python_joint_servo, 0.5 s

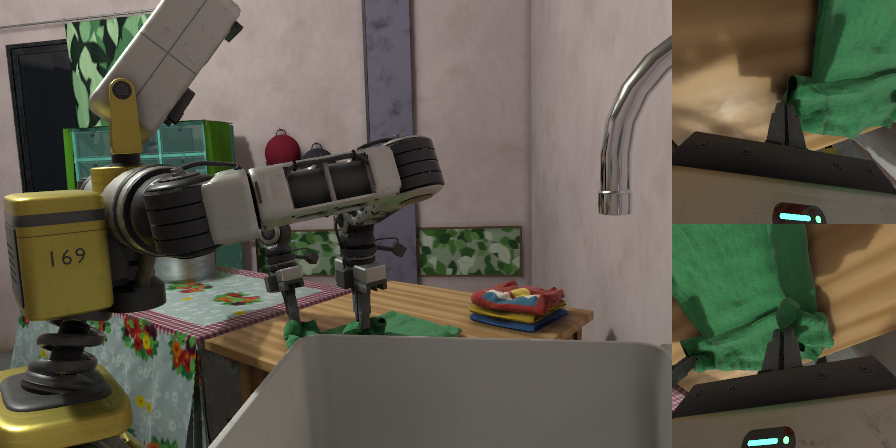R joints 99 22 -111 97 -86 68 78, 444 -53 81, 5 4 -100, -8 -100 -4, 3. L joints 84 52 -102 108 88 -61 -136, 419 166 36, 4 -26 -96, -20 -95 25, 2. Torso joints 305. Base. Camera -187 -873 400, 57 81 -12, 81 -58 -5
right.servo_j([1.734, 0.385, -1.942, 1.695, -1.495, 1.194, 1.355])
right.gripper.move(0.003)
left.servo_j([1.463, 0.910, -1.779, 1.893, 1.530, -1.072, -2.375])
left.gripper.move(0.002)
torso.move(0.305)
base.move(0.000, 0.000, 0.000)

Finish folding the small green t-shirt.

right.servo_j([1.685, 0.306, -1.960, 1.642, -1.532, 1.164, 1.491])
right.gripper.move(0.000)
left.servo_j([1.462, 0.911, -1.779, 1.893, 1.531, -1.071, -2.377])
left.gripper.move(0.000)
